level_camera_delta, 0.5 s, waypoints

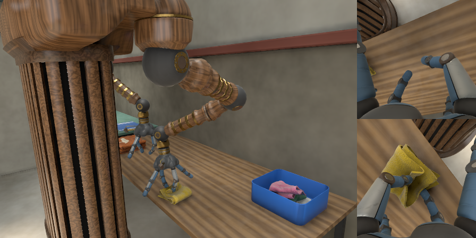R -65 610 1119, 12 98 -16, -60 20 78, 34, tips 0 -27 179, 146 0 158, 0 26 179, -144 0 159. L -217 500 1374, 0 100 0, -86 0 51, 40, tips 0 29 179, 146 0 157, 0 -30 179, -146 0 157. Base. Camera 649, -1 22 98, 100 4 0

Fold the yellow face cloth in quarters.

R482498523510500508511t500494500i499500500m500506500r497500497 L500500500500500500501t500500500i499500501m500500500r500500500 B500500500
